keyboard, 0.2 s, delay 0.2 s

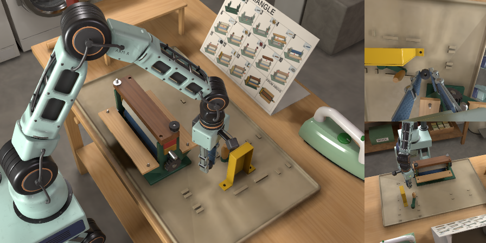R 78 1030 751, 0 100 1, -58 1 -81, 27. Base. Camera 1112, 0 75 66, 100 0 0

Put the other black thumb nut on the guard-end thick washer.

> r45 q8 x27
